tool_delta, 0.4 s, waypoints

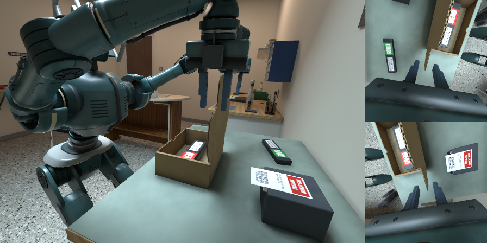R 69 58 353, 6 99 16, 93 1 -38, 34. L 192 58 652, -6 98 -16, -92 1 38, 35. Base. Camera 1153, 1 28 96, 100 -4 0

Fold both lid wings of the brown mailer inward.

R502500548500500500500 L502503545500500500500
